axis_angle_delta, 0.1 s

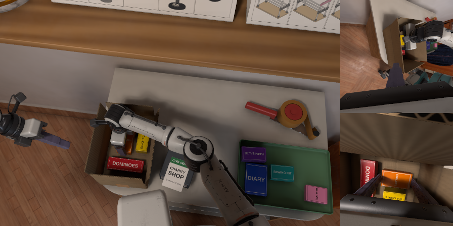R 528 70 39, 0 0 -100, 95 -31 0, 103. L 477 250 249, -17 -55 -82, -24 -78 58, 0. Base. Camera 124 -26 1239, 37 -8 -92, -19 -98 1

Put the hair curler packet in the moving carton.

right position: 0.0 0.0 -0.2; gripper: 10.0
left position: 0.0 0.0 0.0
base: 0.0 0.0 0.0
